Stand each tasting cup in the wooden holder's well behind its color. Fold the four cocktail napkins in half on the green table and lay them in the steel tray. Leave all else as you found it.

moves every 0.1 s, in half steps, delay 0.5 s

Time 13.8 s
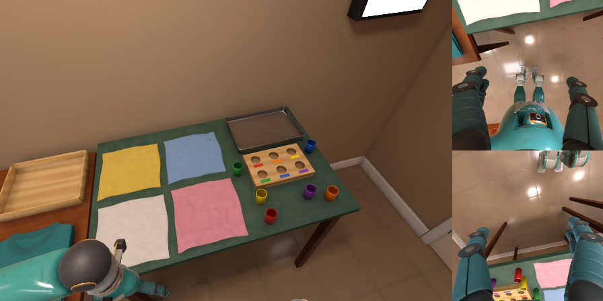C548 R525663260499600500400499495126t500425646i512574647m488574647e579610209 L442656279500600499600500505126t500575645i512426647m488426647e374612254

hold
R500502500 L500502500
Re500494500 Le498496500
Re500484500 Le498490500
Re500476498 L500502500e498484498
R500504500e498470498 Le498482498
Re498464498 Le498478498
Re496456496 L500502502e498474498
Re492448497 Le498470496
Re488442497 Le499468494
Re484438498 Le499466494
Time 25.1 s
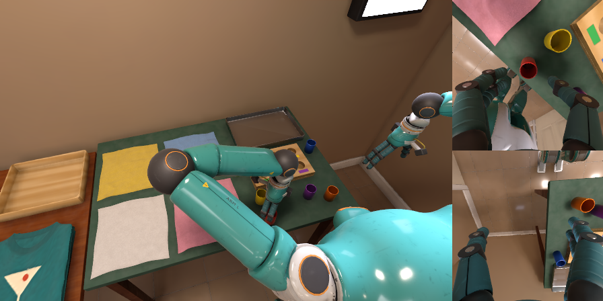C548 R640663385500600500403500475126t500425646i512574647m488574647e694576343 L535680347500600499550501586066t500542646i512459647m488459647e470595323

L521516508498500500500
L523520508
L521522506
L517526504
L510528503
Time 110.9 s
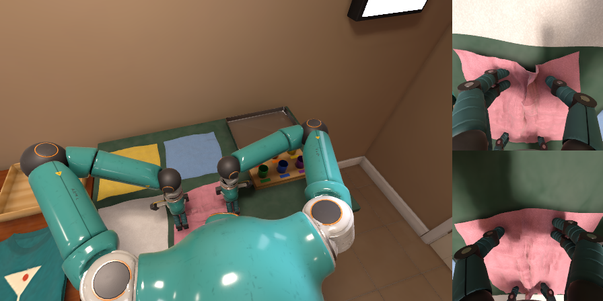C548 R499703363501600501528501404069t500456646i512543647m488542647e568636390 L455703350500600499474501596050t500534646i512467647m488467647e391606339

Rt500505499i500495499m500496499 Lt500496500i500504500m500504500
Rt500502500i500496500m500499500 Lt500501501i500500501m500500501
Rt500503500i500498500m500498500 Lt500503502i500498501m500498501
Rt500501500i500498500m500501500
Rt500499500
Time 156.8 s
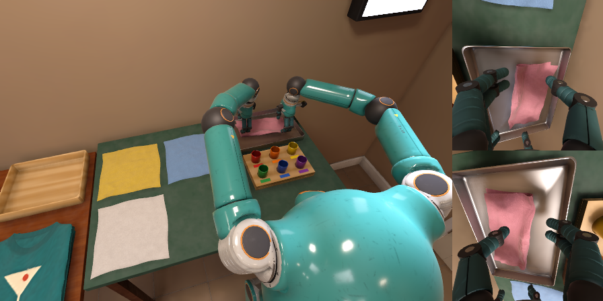C548 R561688459497598518527518405059t500461645i512538646m488538647e628629408 L514684455493597523476476594060t500539646i512462646m488462646e492610374

B501537500
B501538500
B501539500
B501539500
B501539500
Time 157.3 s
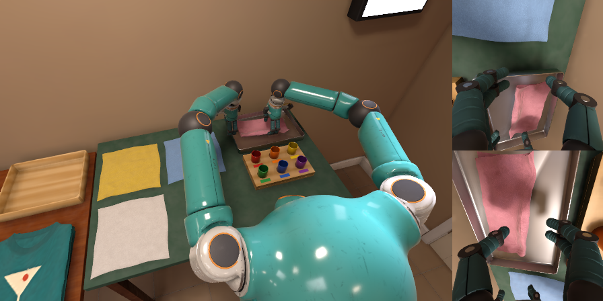C548 R545688455497598518527518405059t500461645i512538646m488538647e612629404 L498684451493597523476476594060t500539646i512462646m488462646e476610371

B501538500
B501536500
B501535499
B500533499
B500531500
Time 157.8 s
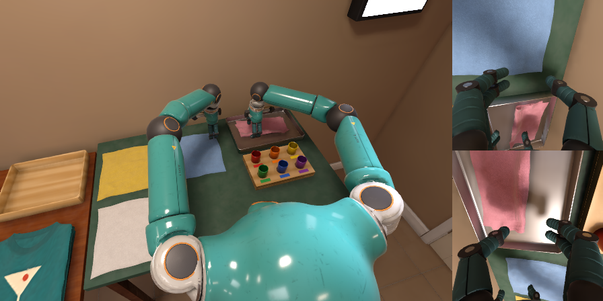C548 R523688449497598518527518405059t500461645i512538646m488538647e588629399 L475684445493597523476476594060t500539646i512462646m488462646e452610365

B501528501
B501525500
B500522500
B500518500
B500514500
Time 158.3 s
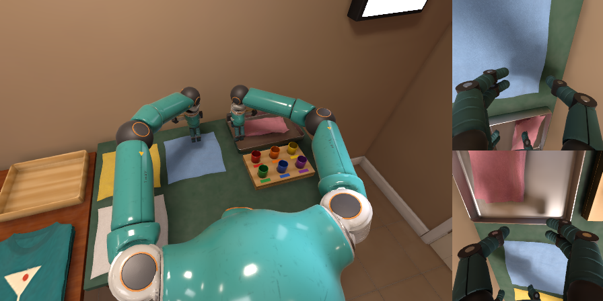C548 R505688445497598518527518405059t500461645i512538646m488538647e570629394 L457684441493597523476476594060t500539646i512462646m488462646e434610360

B501510500
B501507500
hold
hold
hold
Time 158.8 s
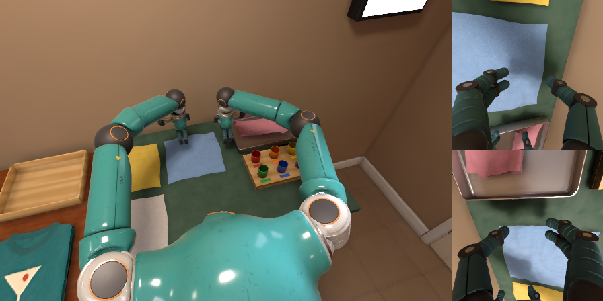C548 R494688442497598518527518405059t500461645i512538646m488538647e560629391 L446684438493597523476476594060t500539646i512462646m488462646e424610358

hold
hold
hold
R496504496498500500500t500495500i500505500m500505500 L497504492498500498500t500505499i500495500m500495500
R491508491496500498500 L492510485494500499500t500505499
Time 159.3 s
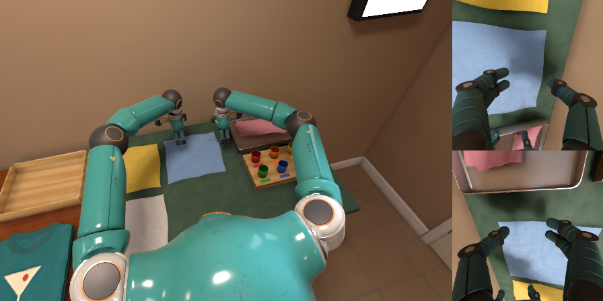C548 R492688442497598518527518405059t500461645i512538646m488538647e558629391 L445684438493597523476476594060t500539646i512462646m488462646e422610358

R487512485492500497500 L486518475490500497500t500504500
R480516482490498497500m500502500 L481522468487500495500
R476520478488498497500 L476526462485500495500
R473522474485500495500 L474528458483498496500
R478522478487500495500 L476530458482498496500
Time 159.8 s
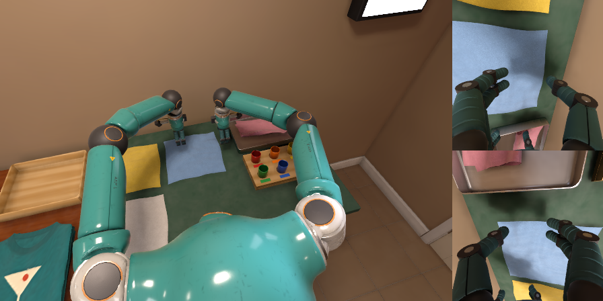C548 R492689441497599516527516405066t500458645i512541647m488541647e557629391 L444685437494598521475478594067t500542645i512459646m488459646e421610357

R482522484490500497500 L478528462483500496500
R489524487492500499500 L485528471487500495500
R493522491 L488526479492500497500
R497522494 L495526486494500499500
R500522498498500500500 L499526492
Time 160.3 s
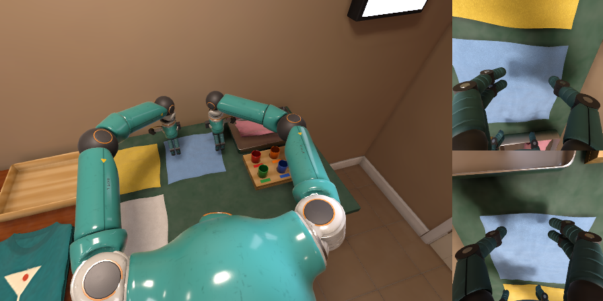C548 R486694436500600506528505404069t500456645i512543646m488542647e550632392 L439691427497600509474491596070t500544645i512457646m488457646e415611356

R502520498 L499524494
R500512500 L500518498
R500504500
hold
L500500500
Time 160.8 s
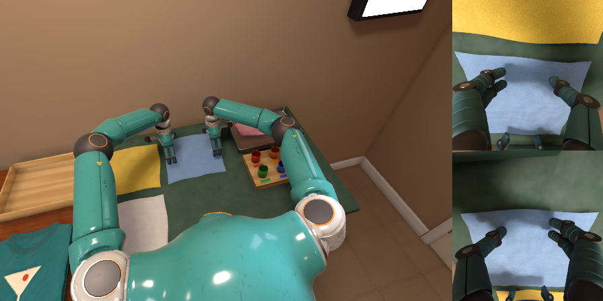C548 R484700433501600501528501404069t500456645i512543646m488542647e546635391 L436698421500600499474500597070t500544645i512457646m488457646e410615355

hold
R500502500
R500504500 L500504500498500500500
R500506498 L502508500
R500508498 L504508500
R500508498 L502506500
L500504500
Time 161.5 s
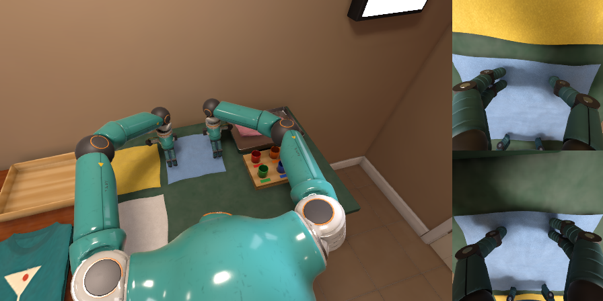C548 R484702433501600500528500404069t500456645i512543646m488542647e546637391 L436701420500600499474500597070t500544645i512457646m488457646e410617356

hold
hold
R498500502t500504500i500496500m500496500 L498500502t500496500i500505500m500504500
R496500504t500512500i500488500m500488500 L499500506t500488500i500512500m500512500
R497500508t500512500i500488500 L499500506t500488500i500512500
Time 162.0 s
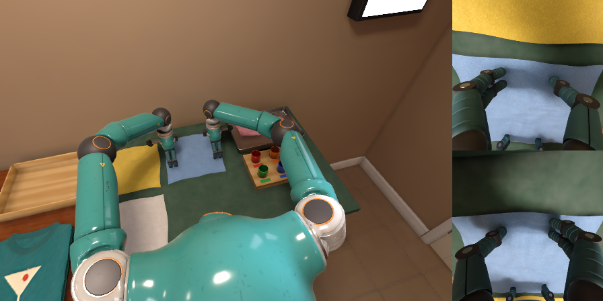C548 R484704433501600500528500404069t500456645i512543646m488542647e546638391 L436703420500600499474501597070t500544645i512457646m488457646e411618356

R499500508t500512500i500488500m500488500 L499502506t500488500i500512500m500512500
R499500508t500502500i500499500m500498500 L499502506t500498500i500501500m500501500
R499500508t500505499i500496499m500496499 L499502508t500495499i500503500m500505500
R497500508t500504500i500495500m500496500 L497502508t500493498i500505499m500507499
R497500506i500495500 L497502508
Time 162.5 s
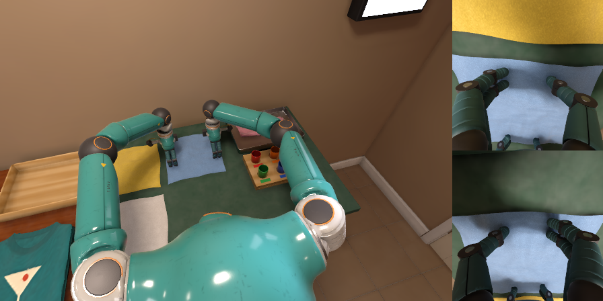C548 R484704433501600500528500404056t500463646i512537647m488536647e545638391 L436703421500600499474501597057t500537646i512464646m488463647e411619356

R497500506t500499500i500500501m500500501 L497502508t500495499m500507499
R499500508t500504499i500498499m500497499 L499500506t500496500i500504500m500506499
R499500508t500501500i500497500m500498500 L499500506i500504500
R499500506 L499502506t500497500i500504500m500504500
R498500504 Lt500504501i500498501m500499501
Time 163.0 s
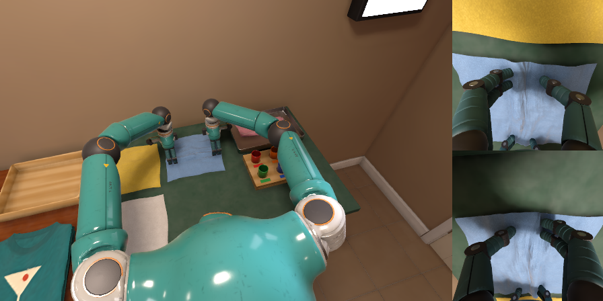C548 R483704435501600500528500404038t500473645i512528646m488528647e543638391 L435703423500600498474502597039t500527644i512473646m488470646e413620357

Rt500499500 L500500502
hold
Lt500502501i500497501m500498501
Rt500498500i500501500m500502500 L500500500m500498501
R500498498t500490500i500511500m500510500
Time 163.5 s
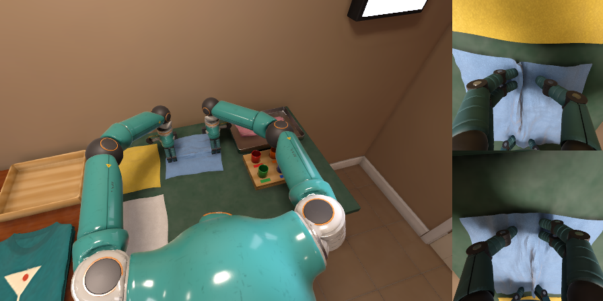C548 R483704436501600500528500404034t500474645i512526647m488525647e542638391 L435703424500600498474501597027t500521644i512477645m488477646e414622358

R502496496t500483500i500521499m500517499 Lm500498501
R501496494 Li500498501
R503498492i500509500m500509500
R503500492i500501500
R501500492 Lm500498500
R501500490
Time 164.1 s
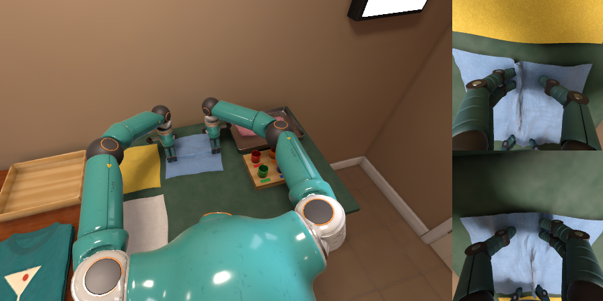C548 R483703436501600500528500404046t500468645i512531647m488531647e542638391 L435703425500600499474501597035t500526646i512475647m488475647e414622358

R501500490 Li500498500
R501502492
R501502492
hold
R502502498
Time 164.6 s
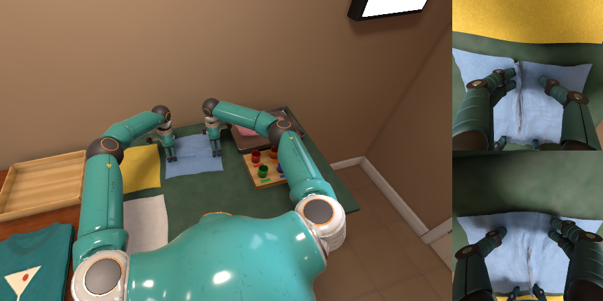C548 R483703435501600500528500404069t500456645i512544646m488543647e544637391 L435703425500600499474501597035t500526646i512474647m488475647e414622358

R500504500
R500506500 Li500499500
hold
hold
R498502502t500506500i500494500m500494500
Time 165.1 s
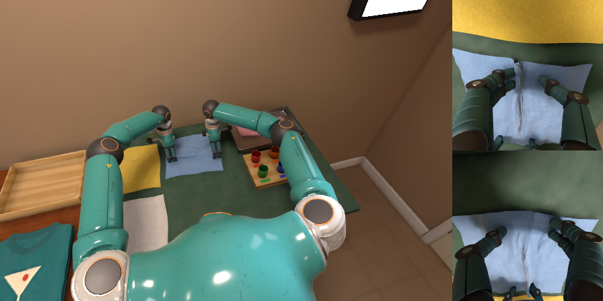C548 R483703432501600500528500404069t500456645i512543646m488543647e546638391 L435703425500600499474501597036t500526646i512474647m488474647e414622358

R499502506t500512500i500488500m500488500
R497502508t500512500i500488500 Lm500499500
R497502508t500512500i500488500m500488500
R497502508t500505500i500495500m500488499 Lm500499500
R499502510t500504500i500495500m500494499 Li500500501m500500501
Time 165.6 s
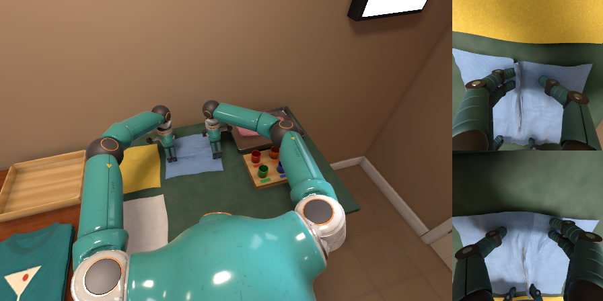C548 R484704432501600500528500404069t500456645i512543646m488542647e546638391 L435703425500600499474501597036t500526646i512474647m488474647e414622358

R499502508i500496500m500494500
R497502508m500495500
R497502508t500502500i500498500m500499500
R497502508t500506499i500495499m500497499
R497502508t500507498i500493499m500496499 Lm500499500
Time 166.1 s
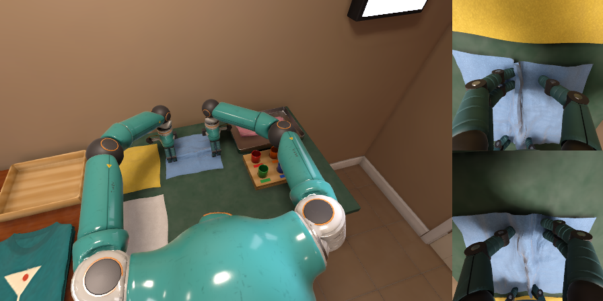C548 R483704434501600500528499404042t500471645i512529646m488532647e544638391 L435703425500600499474501597036t500526646i512474646m488474646e414622358

R499502508t500506498 Li500500499
R499502506 Lm500499499
Rt500501501
Rt500499501i500498500
hold
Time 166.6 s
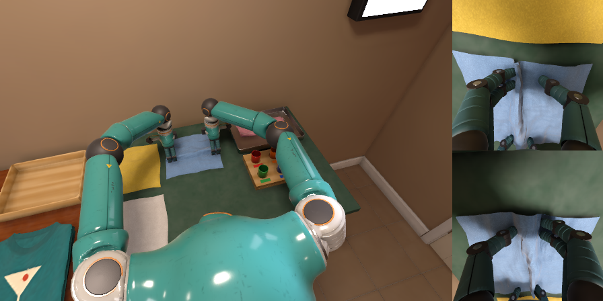C548 R483704436501600500528499404034t500476645i512528646m488527646e542638390 L435703425500600499474501597035t500526646i512474647m488475647e414622358

Lm500501500
Ri500497500 Lt500496500i500503501m500503501
R498502502t500503499i500495499m500497500 L498500504t500495500i500504501m500504501
R498502504t500504499 Lt500495500i500505500m500505500
R499502506i500495499 L499502506t500495500i500506500m500506500
R499500506t500503500i500495500m500498500 L499502506t500495500i500506500m500506500
R499500506m500498500 L499502506t500495500i500506500m500506500
R499500506t500502500i500496500m500497500 L499502506t500495500i500507499m500506499
